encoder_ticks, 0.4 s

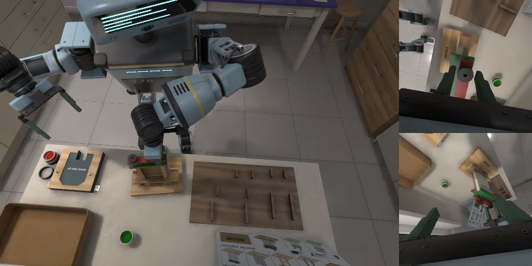R joints 114 71 -44 127 -68 90 -171, 397 -255 387, 34 44 -83, -80 60 -1, 110. L joints 150 13 -111 93 -59 78 158, 483 26 274, 2 1 -100, 100 -3 2, 38. Torso joints 394. Base. Camera 814 127 973, -51 5 -86, 8 100 1
3345,2854,1552,3496,1269,3077,104,110,3758,2198,782,3101,1373,2931,3847,38,394,0,0,2048

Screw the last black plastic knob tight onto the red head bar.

3345,2854,1553,3496,1269,3077,104,110,3719,2211,832,3099,1335,2973,3544,11,394,0,0,2048
